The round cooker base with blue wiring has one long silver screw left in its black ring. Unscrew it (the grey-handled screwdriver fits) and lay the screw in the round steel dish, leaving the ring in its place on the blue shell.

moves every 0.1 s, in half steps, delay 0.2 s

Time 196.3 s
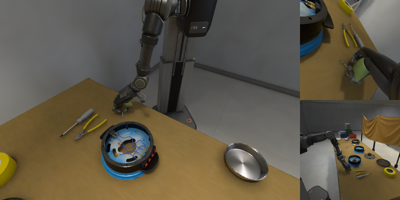C541 R464643386500600500401500489006t519535597i521566597m507550571r488546564l474544558e507524411

R503504501
hold
hold
hold
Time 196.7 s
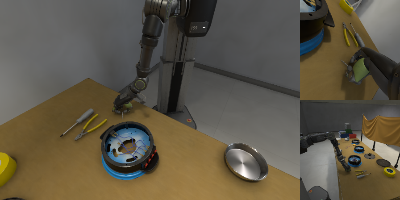C541 R464644386500600500401500489006t519535597i521566597m507550571r488546564l474544558e507526411

hold
R501502502
R501506502
R501508502
R500508500
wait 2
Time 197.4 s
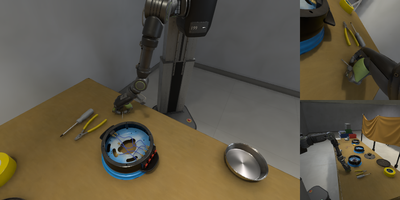C541 R464645386500600500401500489006t519535597i521566597m507550571r488546564l474544558e507527411

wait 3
R501500502
hold
R501502502
hold
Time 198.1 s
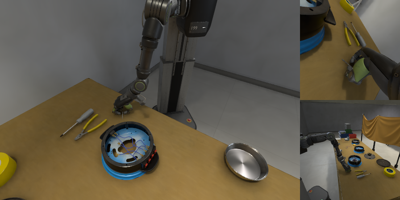C541 R464646386500600500401500489006t519535597i521566597m507550571r488546564l474544558e507528411

R503502501
hold
hold
R501500502
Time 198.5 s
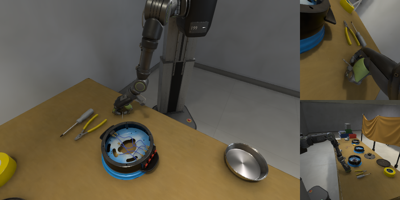C541 R464647386500600500401500489006t519535597i521566597m507550571r488546564l474544558e507529411

hold
Rt499499501
hold
hold
Rt500503500i501495499
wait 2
Rt500503501i501496499
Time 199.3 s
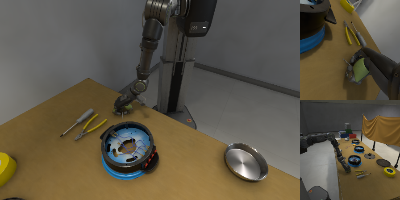C541 R464647386500600500401500489006t519535597i521566597m507550571r488546564l474544558e507529411

Ri501496499
Rt499503501i500496499
Rt500504500
Rt500504500
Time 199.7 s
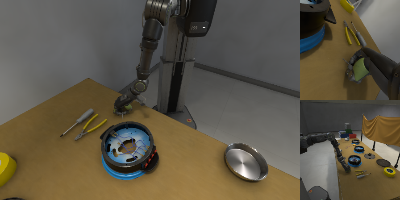C541 R464647386500600500401500489000t519540597i523559596m507550571r488546564l474544558e507529411

Rt500499500
Rt500501499i500497499m500500499r500500499l500500499
Rt501502498i501497498m500499497r500500497l501500498
Rt501503498
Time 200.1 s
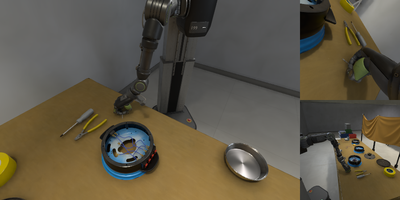C541 R464647386500600500401500489000t519542597i522557595m507550571r488546564l474544558e507529411

R503500501m500500497l501500498
Rt500503499m500500497r500500498l500500498
Ri500498500r500500498l500500498
Rm500500497r500500498l500500498
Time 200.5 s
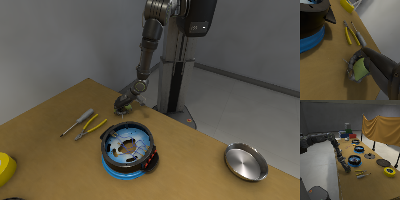C541 R464647386500600500401500489000t519542596i523556594m507549568r488546561l475544556e507529411

Rr500500498l500500498
R501502502m500500498r500500498
Rt500503499m500501498
Ri500498499r500501498l500501499
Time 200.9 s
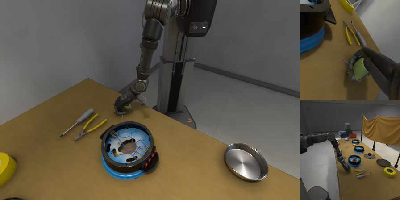C541 R464647386500600500401500489000t519542596i523556595m507550564r488546559l475544554e507529411

hold
hold
R501498502
R501496502
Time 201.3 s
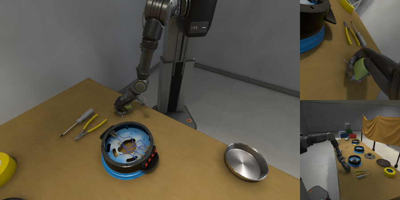C541 R464647386500600500401500489000t518542597i523556594m507551562r488547557l474545552e507529411

R501494502
R501494502
R501494502t501504498i501497498
hold
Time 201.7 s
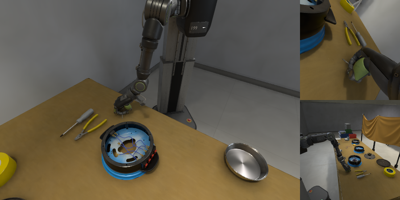C541 R464647386500600500401500489000t518543597i522556595m507551562r488547557l474545552e507528411

hold
hold
Ri500497499m500500501
R501496502t500500499i499500500m500499503r500500502l500500501
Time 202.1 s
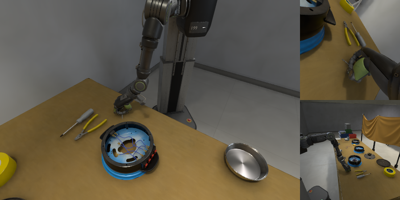C541 R464646386500600500401500489000t519543597i523556595m507551562r488547557l474545552e507528411

R500496500506504494500t500496500i499505501m500500505r500499504l500499503
R499494498510508486500t500495501i499508502m500500505r500498504l500498503
R500496500509506477500t500495501m500501504r500498503l500499504
R500498504506504475500i499504501m500500504r500499502
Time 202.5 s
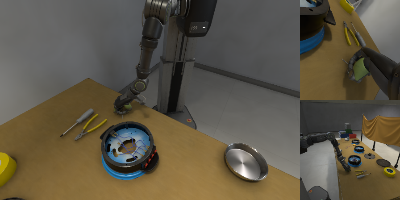C541 R464646386501600501400501490000t518542597i522557595m507550565r488547558l474545553e506528411

R500498507503502475500r500501503l500501503
R500498507502500477500
R500498504501500483500l500500501
R501500502500500493500
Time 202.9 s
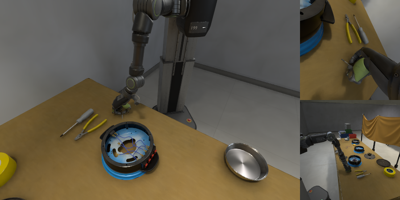C541 R464646387517598506402517494003t518537597i521564597m507550570r488545562l474544557e496525416

R501500502
hold
R501500502
hold
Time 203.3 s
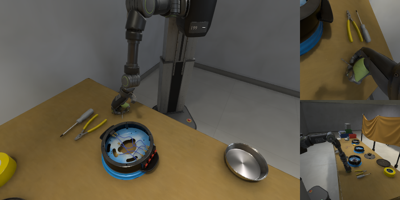C541 R464646387524597506403525494004t518537597i521564597m507550571r488546564l474544558e491525419

hold
hold
R500498500492498510500
R498498501485496517500
R501498502481498522500
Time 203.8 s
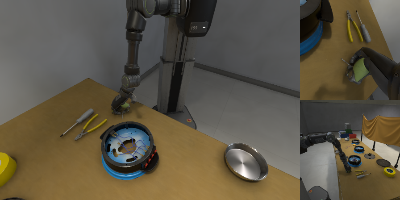C541 R464646387524597506403524494004t518537597i521564597m507550571r488546564l474544558e491525419

R503498505482502523500
R505500504479504523500e535516485
R501502502480502520500
R502506499485502514500
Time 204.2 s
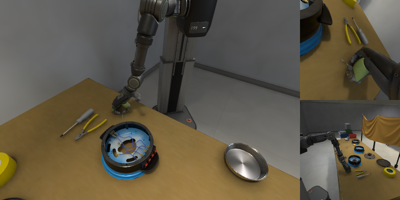C541 R463646387513599497401513491004t518537597i521564597m507550571r488546564l474544558e505526412

R500506500
R503506501498500501500
R501506502
hold
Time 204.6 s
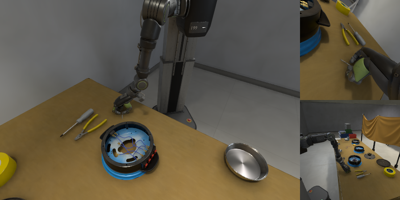C541 R463647387501599486400499492004t518537597i521564597m507550571r488546564l474544558e505529411

hold
R500504500
Rt500499502
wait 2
Rt500503502i501495499
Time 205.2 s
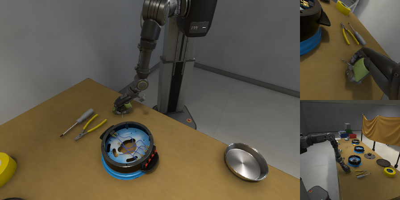C541 R463647387501599486400500491003t519538596i521564597m507550571r488546564l474544558e505529411

R500506500
Rt500503501i501495499
Rt500503501i501496499
Ri500497499
Rt499500502i500499500
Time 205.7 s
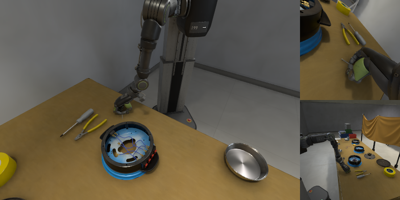C541 R464647387501599486400500491000t519541596i522559596m507550571r488546564l474544558e505529411

Rt500499501i500498499l500500499
Rt500501499i501496497m500500498r500500498l500500498
Rt500503498i501495496m500499497
Ri501495497r500500498l501500498
